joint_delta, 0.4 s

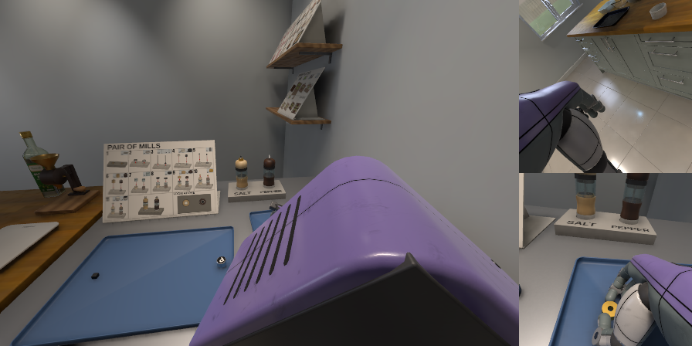R joints -27 30 63 118 43 -58 64, 234 -605 900, 45 10 -89, 20 -98 0, 7, tips 18 31 106, 18 63 108, 7 43 68, -10 41 61. L joints 13 66 65 113 81 -108 1, 328 498 1136, 0 0 -100, -100 0 0, 96, tips 15 12 123, 21 -106 124, 4 -106 125, -13 -107 122. Torso joints 436. Base. Head -73 24. Camera 111 -89 1354, 26 -88 -40, -96 -29 0

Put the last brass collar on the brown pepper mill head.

R495504512507508489502497t500502499i500497499m500500500r500500500 B500500500
